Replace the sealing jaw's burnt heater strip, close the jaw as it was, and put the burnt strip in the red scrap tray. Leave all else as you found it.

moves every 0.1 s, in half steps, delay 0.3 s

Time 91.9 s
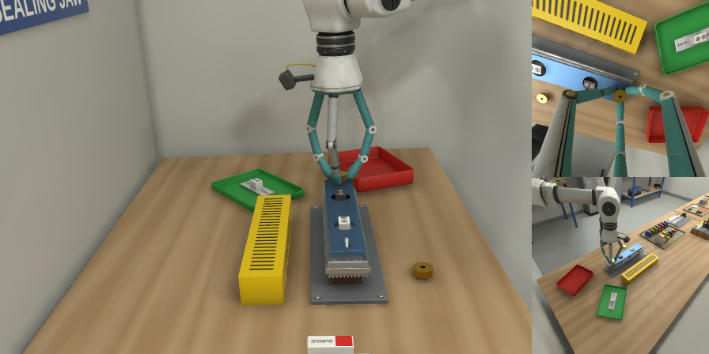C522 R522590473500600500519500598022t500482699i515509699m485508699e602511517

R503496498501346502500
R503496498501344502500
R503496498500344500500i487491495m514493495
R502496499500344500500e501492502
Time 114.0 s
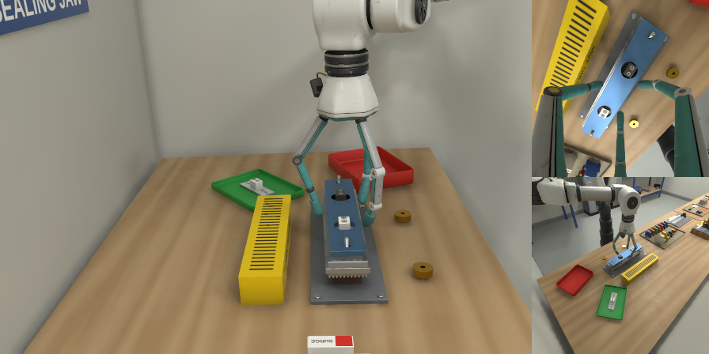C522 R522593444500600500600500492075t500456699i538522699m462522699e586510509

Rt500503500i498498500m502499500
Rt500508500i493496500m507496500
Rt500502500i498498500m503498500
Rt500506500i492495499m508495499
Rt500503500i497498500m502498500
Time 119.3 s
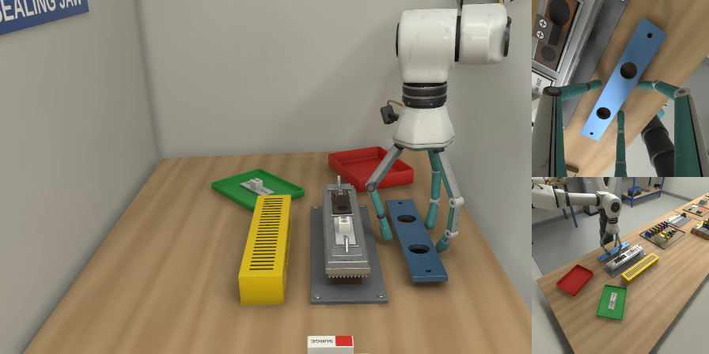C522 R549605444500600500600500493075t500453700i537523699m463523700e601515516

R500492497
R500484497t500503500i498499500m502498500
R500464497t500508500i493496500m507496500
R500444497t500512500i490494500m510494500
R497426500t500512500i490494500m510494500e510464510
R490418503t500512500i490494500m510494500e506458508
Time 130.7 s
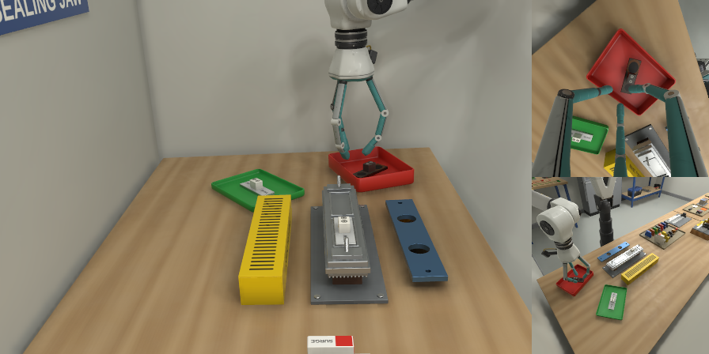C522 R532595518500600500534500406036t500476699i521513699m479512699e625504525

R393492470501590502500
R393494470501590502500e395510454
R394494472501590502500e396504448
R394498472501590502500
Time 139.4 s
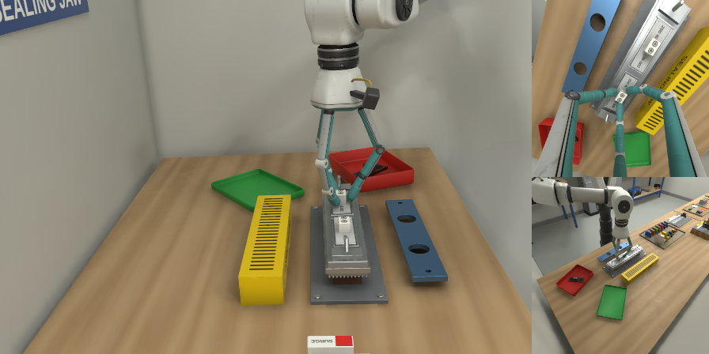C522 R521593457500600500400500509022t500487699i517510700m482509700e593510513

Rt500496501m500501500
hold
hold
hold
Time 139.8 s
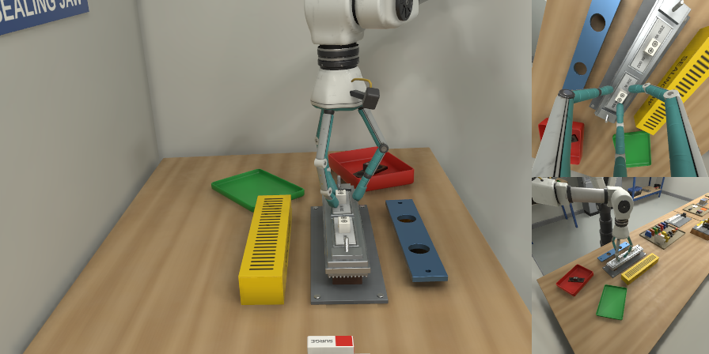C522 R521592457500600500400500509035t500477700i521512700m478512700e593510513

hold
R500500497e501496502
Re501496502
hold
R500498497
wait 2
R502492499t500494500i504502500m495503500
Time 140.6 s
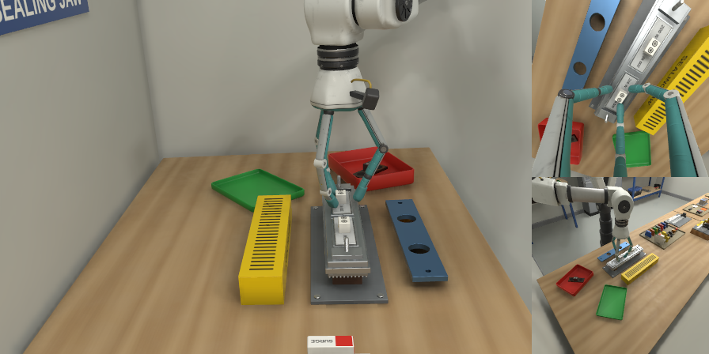C522 R521593457500600500400500509036t500476700i521512700m479512700e593509513

R502484499t500489500i509505500m489506500
R503468498t500485500i513508500m485509500
R506454495t500486500i513508500m487508500
R516450488i509505500m493504500
R534458479
R558472464
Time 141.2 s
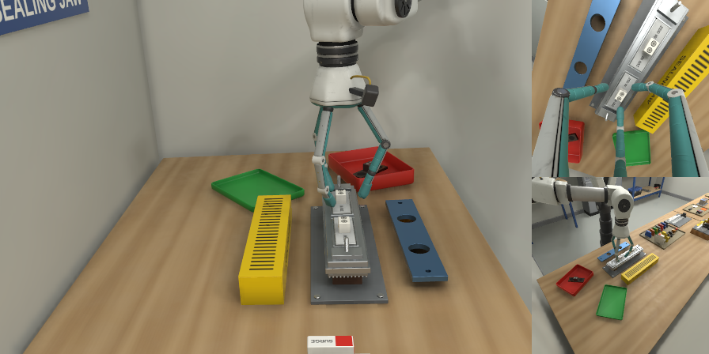C522 R521591457501600500400501509057t500465700i530517700m469518700e593509513

R578484454500498500500
R589496446e528496514
R589508446
R575520454
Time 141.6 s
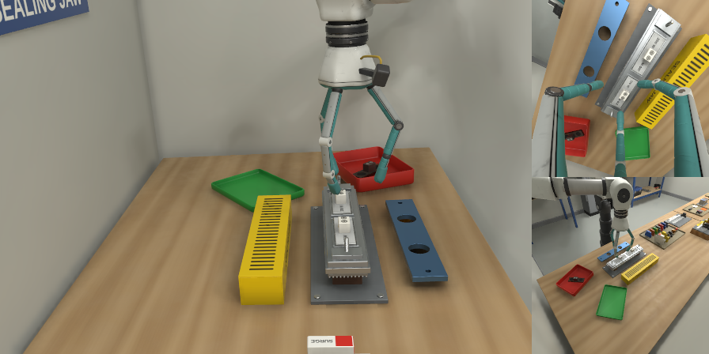C522 R525584455500600500400500509075t500456700i538522700m462522700e594507514

R554530465
R532548479
R514558489
R506558495
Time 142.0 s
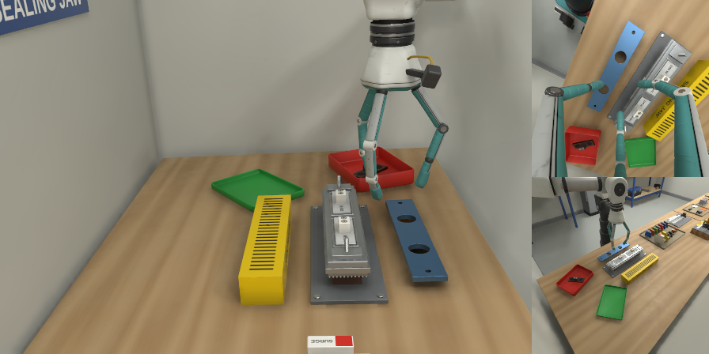C522 R539585446500600500400500508075t500456700i538522700m462522700e598507516

R503548498
R502532499
R500516497
hold
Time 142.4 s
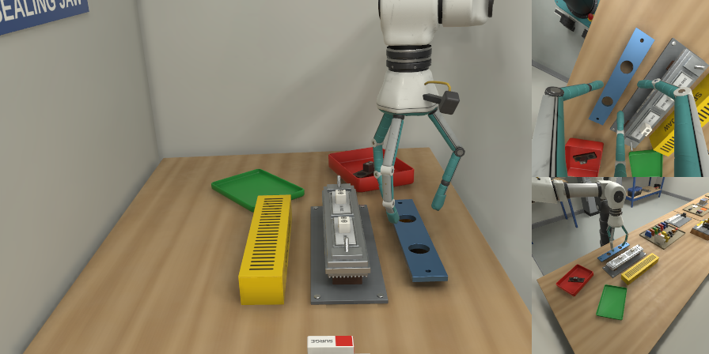C522 R543594444500600500400500508075t500456700i538522700m462522700e598511516

hold
hold
R503510498500498500500
R503520498
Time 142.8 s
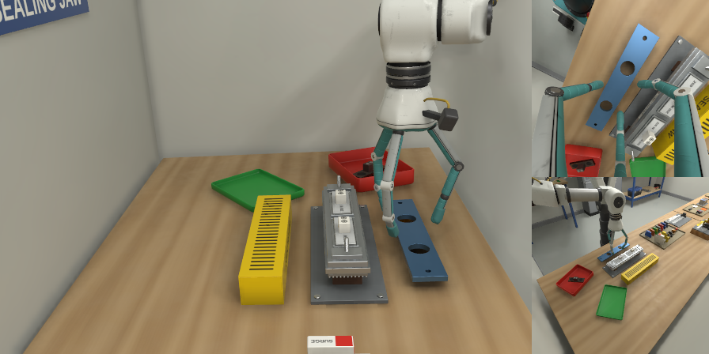C522 R543598444500600500400500508075t500456700i538522700m462522700e598513515

R503530498
R503532498501498502500
R503528498
R502518499
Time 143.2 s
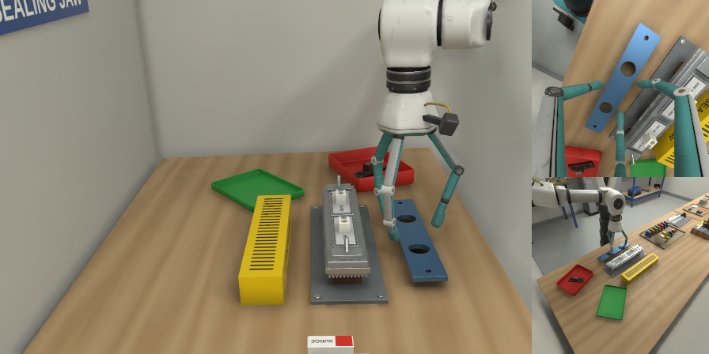C522 R543600444501600500400501507075t500456700i538522700m462522700e598514515

R502508499
hold
hold
Rt500503500i497499500m503499500
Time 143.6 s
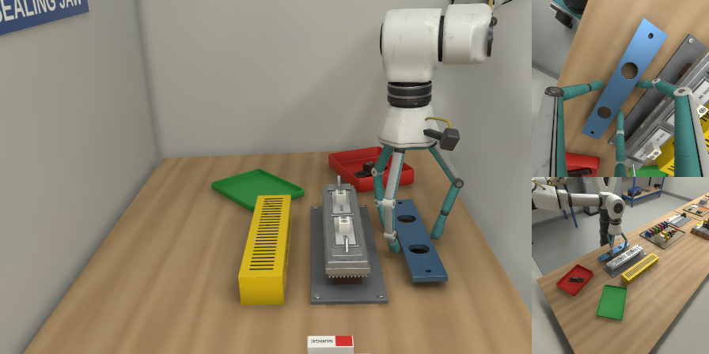C522 R543605444500600500400500507075t500456700i538522700m462522700e598516515

Rt500505500i493496500m504497500
Rt500505500i496497500m504497500
Rt500505500i496497500m504497500
Rt500505500i496498500m505498500
Rt500502499i497498499m503499499
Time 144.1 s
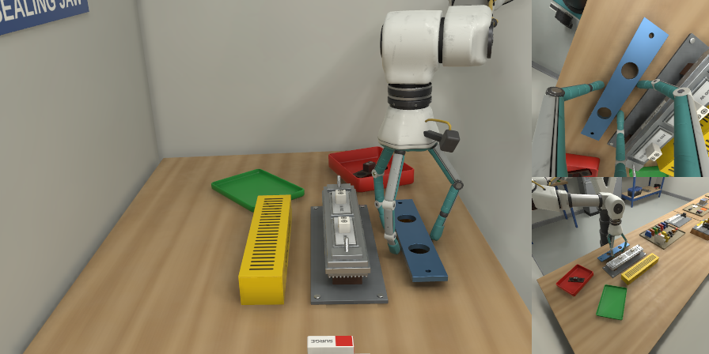C522 R543605444500600500400500507069t500459700i535521700m464521700e598516515

Rt500506498i493495498m507495498
R500498497t500511497i489492497m511492497
Rt500512498i489492498m511491498
R500492497t500514498i491491498m509491498
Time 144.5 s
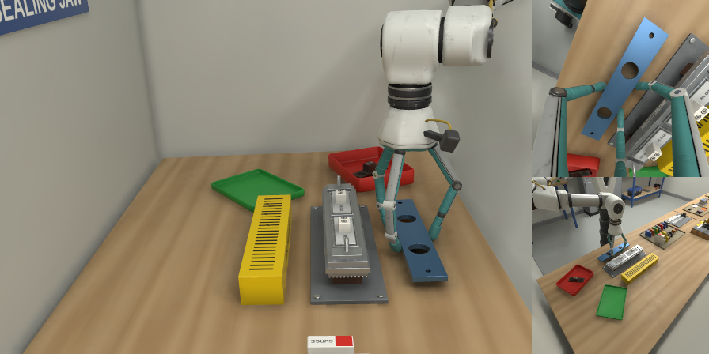C522 R544605444500600500400500507061t500462700i531519700m469519700e598516515

R502484499i494491499m505491499
R502474499t500513498i496490499m504491499
R503468498m503490499
R502472496t500512498i498490498m502490498e504482505
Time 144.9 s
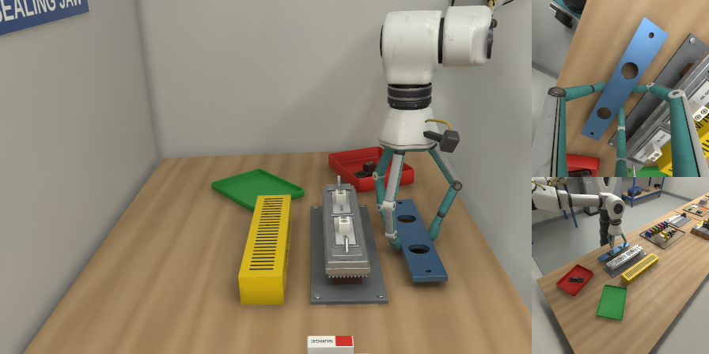C522 R543605444500600500400500507052t500463699i525517698m475517698e598516515

R502478496t500511499i500491499m500491499
Rt500511498i501492499m499492499
Ri501492499
Rt500513498i500491499m500492499
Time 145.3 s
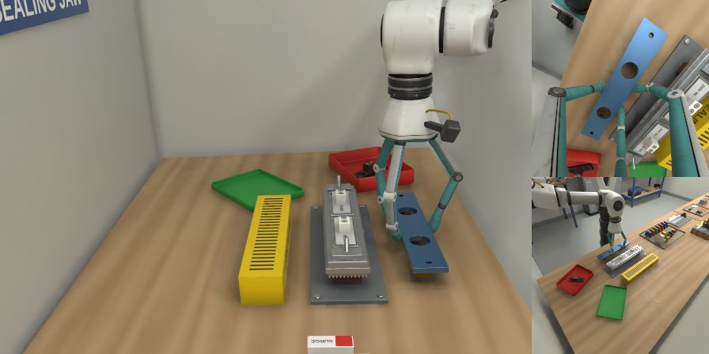C522 R544601444500600500400500507052t500463699i525517699m475517699e599515515

R500496497t500514498i499490499m501490499
Rt500514497
hold
R500486497i499490498
R503468498
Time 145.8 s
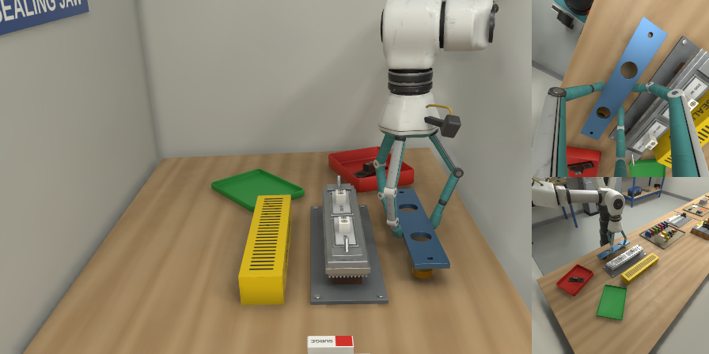C522 R543600444500600500400500507053t500462700i525515699m474516699e599513515

R498444497
R489422498
R466418501
R436428501500502500500
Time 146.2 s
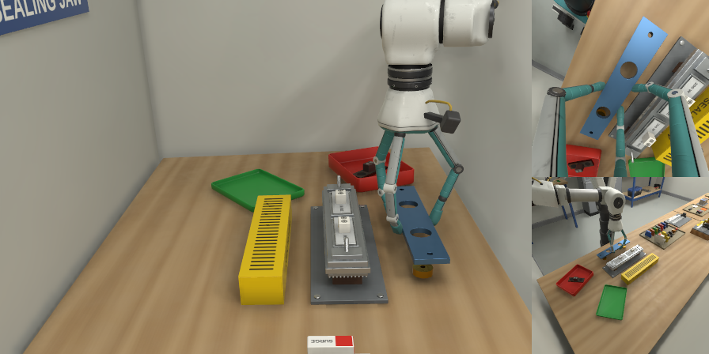C522 R543598444500600500400500507052t500461699i525515698m474515699e598513515

R408448501
R387466502e438484467
R390484503500502500500e438488464
R408502501
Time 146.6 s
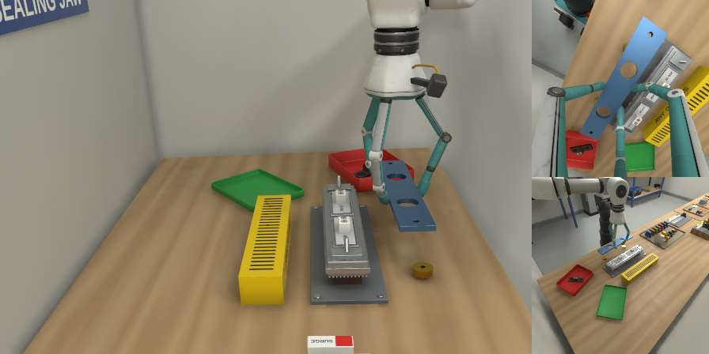C522 R537586444500600500400500507052t500461699i525515698m474515699e596508515

R440514500
R472518499
R492514499
R500508500
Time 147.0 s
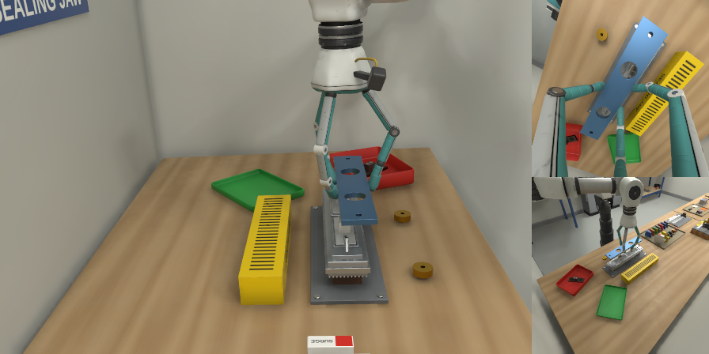C522 R519584445500600500400500508052t500461699i525515698m474515699e586506509

R502502499
R502500499
hold
R503498498
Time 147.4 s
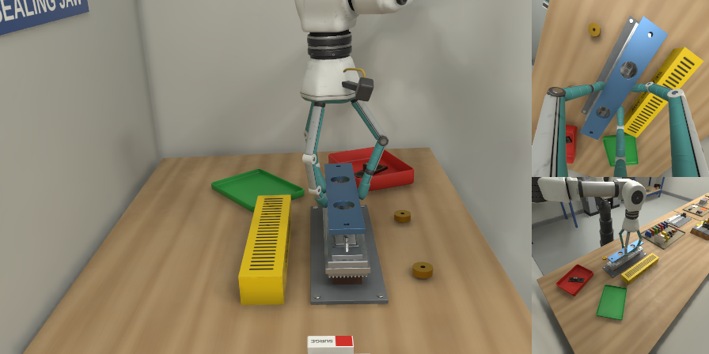C522 R516587445500600500400500508052t500461699i525515698m474515699e583508507

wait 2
R502506496
R502514496
R502522496
R502522499
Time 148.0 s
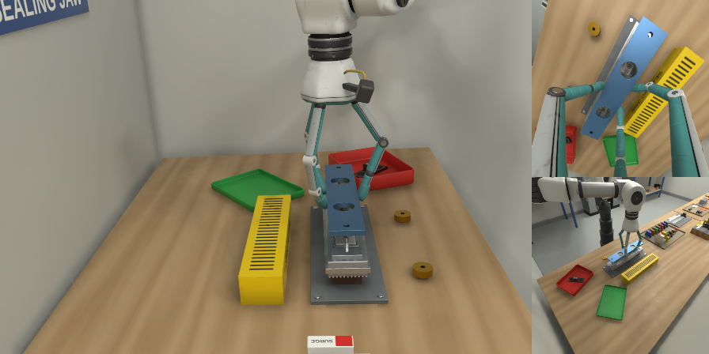C522 R517587445500600500400500508052t500461699i525515698m474515699e584508507

R502522499
R502520499
R502514496
R502508496
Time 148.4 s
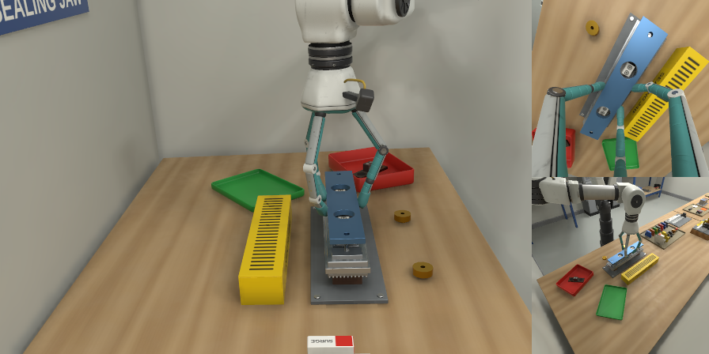C522 R517591445500600500400500508052t500461699i525515698m474515699e584510507

hold
R502500499
hold
hold
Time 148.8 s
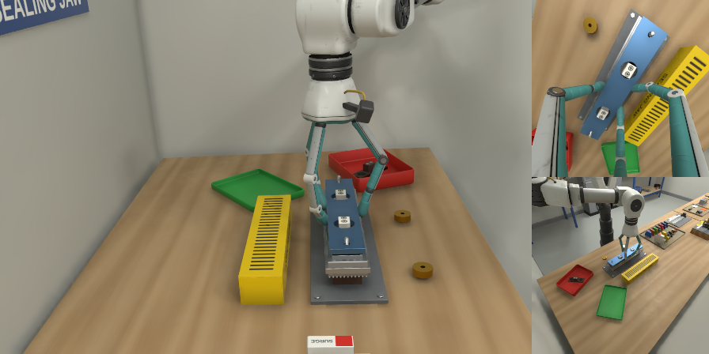C522 R517594445500600500400500508052t500461699i525515698m474515699e584511507

hold
Rt500511498i499494499m501493499
R503494498t500504500i500498500m500498500
R503488498t500499500i501500500m499500500
R502480496t500499500i501500500m499501500
R500474497t500499500i502501500m498501500
R500474497t500498500i503501500m497501500
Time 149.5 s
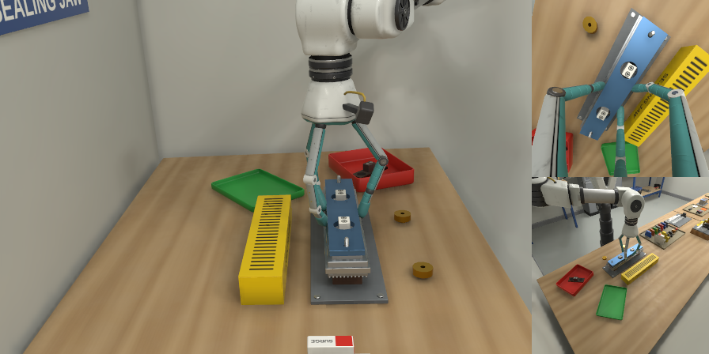C522 R517594445500600500400500508053t500461699i525516699m474516699e584511507

R502480499t500496500i506503500m494503500
Rt500497500i508504500m493504500
Rt500501500i506503501
Rt500503500i504502501m497502501
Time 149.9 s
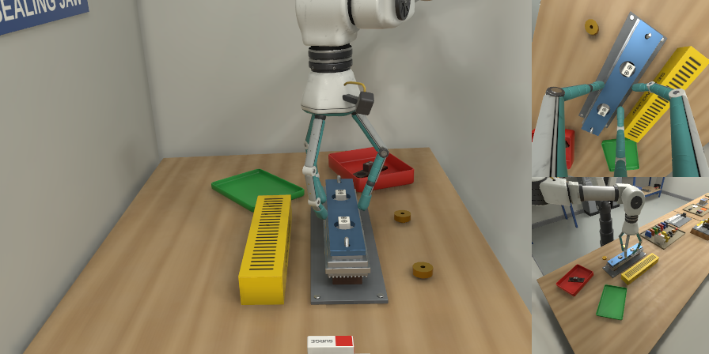C522 R516591445500600500400500508059t500458699i528517699m471517699e584510507

hold
Rm499500500
R503490498500498500500t500505500i495497500m505497500
R503474498500492500500t500510500i490494500m510494500
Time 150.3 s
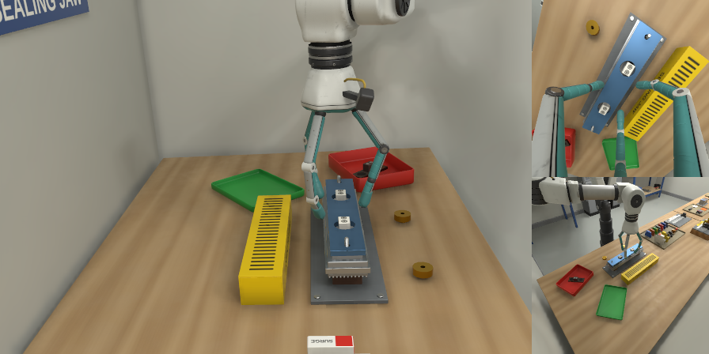C522 R517590445500600500400500508069t500458699i535521700m465521700e584510507

R514464505500476500500t500512500i490494500m510494500
R532460516500454500500t500512500i491494500m509494500
R558470534500428500500t500505499i494497499m506496499e560478540
R583480550500404500500t500501500i499499500m502499500
R601494562500388500500t500502499i498499499m502499499
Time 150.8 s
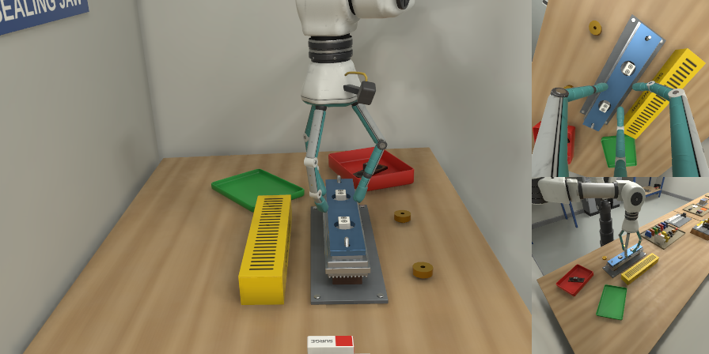C522 R517587445500600500400500504050t500468700i527516700m473516700e584508508

R610506567502380499500t500507499i493496498m507496498
R605520564502382499500t500500501i499500500m501500500
R591532554502392499500t500502499i495497499m505497499
R570546540502402499500t500497501i503502502m496502502
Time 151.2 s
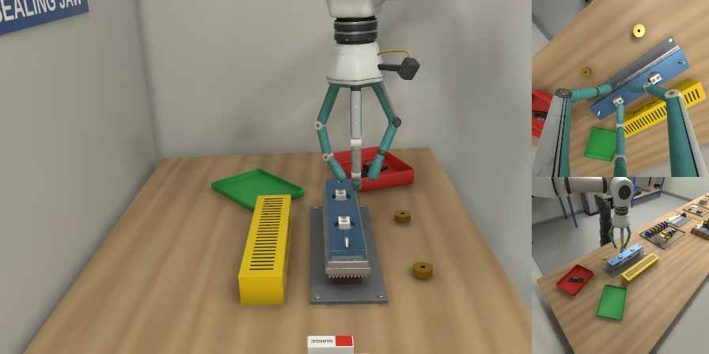C522 R528583453499600500410499457039t500473699i522513699m478513699e596505515

R548560527502410499500m497502501
R529564516500430500500t500498501i504502501e529508506
R515560506500456500500
R506542501
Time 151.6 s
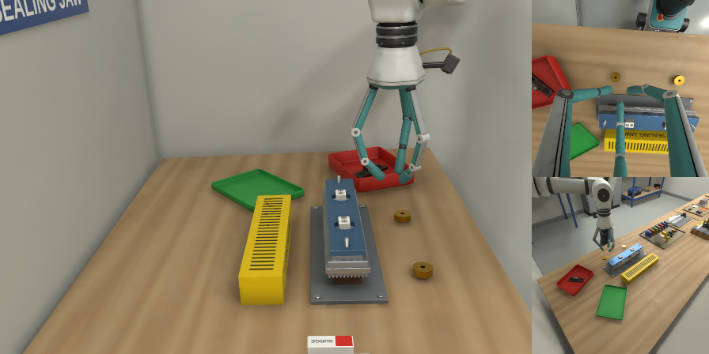C522 R544588463500600500454500411030t500477698i518511698m482510698e613506522

R503524498
R500510497
hold
R500500497
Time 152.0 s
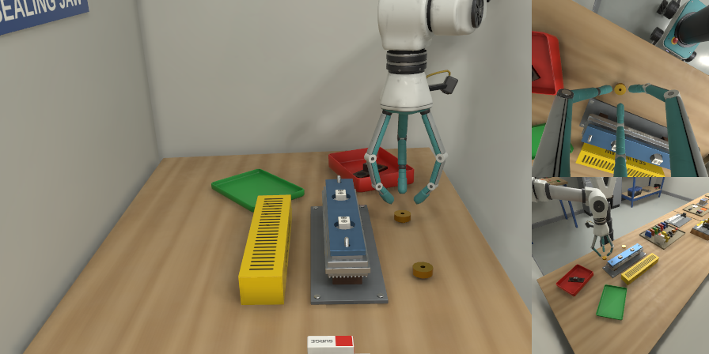C522 R547598465500600500484500401037t500475699i522513699m479513700e617508523

hold
R503498498
hold
hold
hold
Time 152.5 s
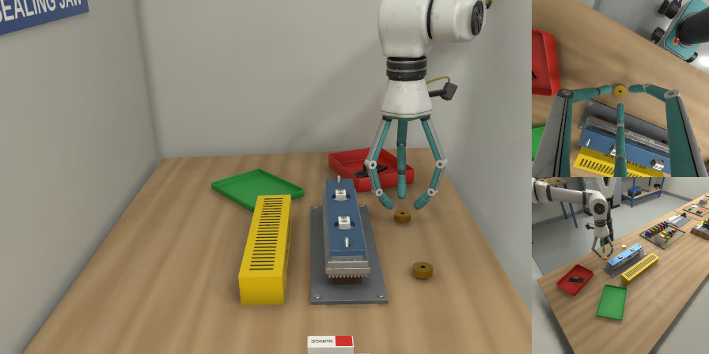C522 R547600465500600500484500401037t500475699i522513699m479513700e616508523

R500510497
R500522497
R500532497
R500532497
R502526496
R502518496
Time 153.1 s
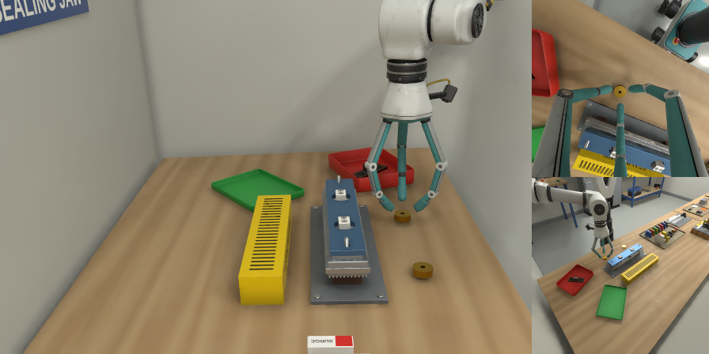C522 R547602465500600500484500401037t500475699i522513699m479513700e616509523

hold
R502502499
hold
Rt500503500i498499500m502498500
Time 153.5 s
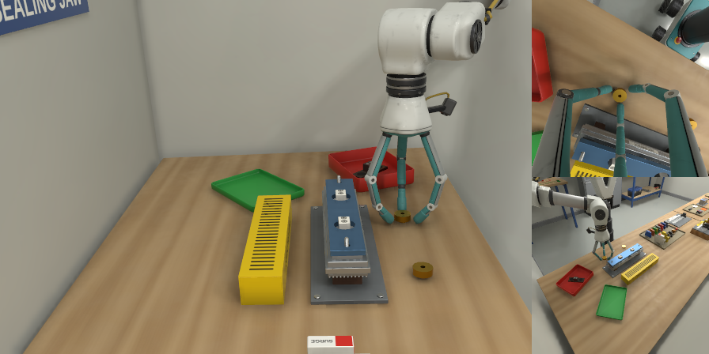C522 R547607465500600500484500401037t500475699i522513699m479513700e615510522

Rt500505500i496498500m504497500
Rt500505500m504497500
Rt500505500i496498500m504498500
Rt500505500i496498500m504498500
Rt500505500i496498500m504498500
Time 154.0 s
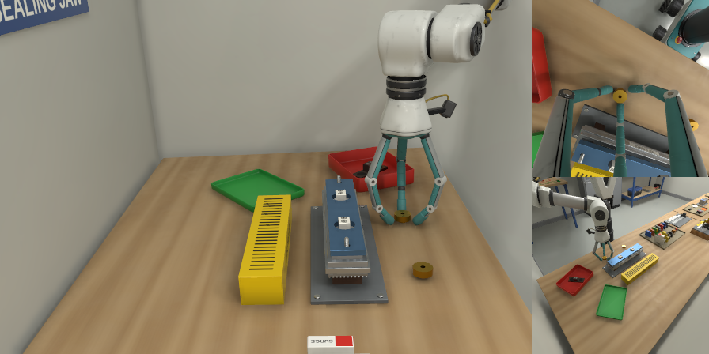C522 R547607465500600500484500401033t500478699i520512699m480511700e615511522

Rt500500499i500499500m501500500
Rt500504498i495497498m506496498
Rt500508497i490494496m511493496
Rt500512497i486492495m515491495
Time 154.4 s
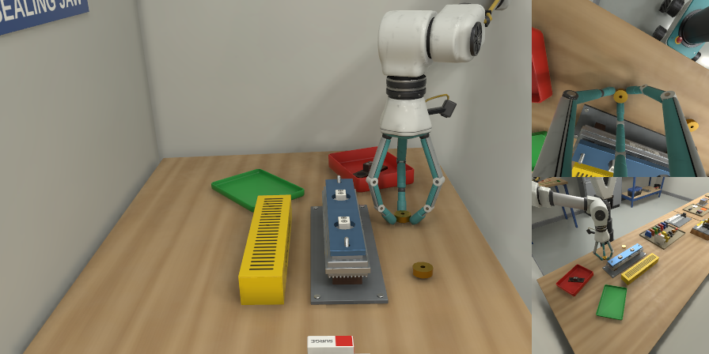C522 R547607465500600500484500401025t500482700i517510700m483510700e615511522

Rm514492495
R503490498
R503482498
R500476497t500510497
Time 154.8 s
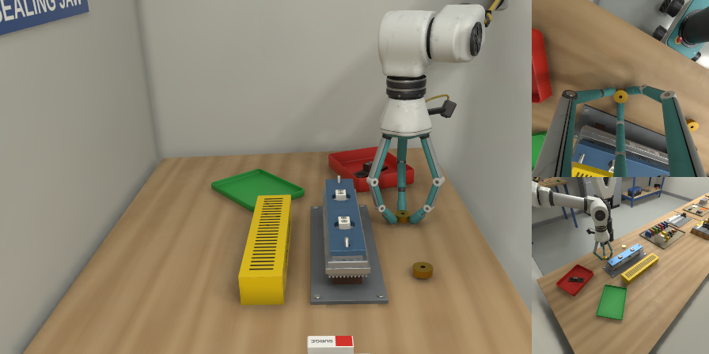C522 R547607465500600500484500401022t500483699i516509699m484509699e615511522

R500478497
R500482497
R500486497
hold
